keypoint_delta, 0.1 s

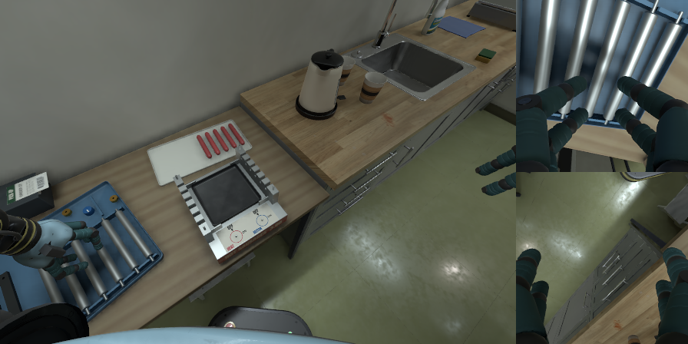R 408 275 170, 0 100 0, -96 0 29, 112, tips 19 -66 131, 19 66 131, -19 66 131, -19 -66 131. L -392 515 153, 8 99 13, 45 -15 88, 28, tips 19 22 131, 19 -22 131, -19 -22 131, -19 22 131. Base. Camera 1346, 0 81 59, 100 0 0

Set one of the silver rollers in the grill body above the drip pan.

R500500500r500500500 L446520457517497502499502504i500500500m500500500r500500500 B500500500
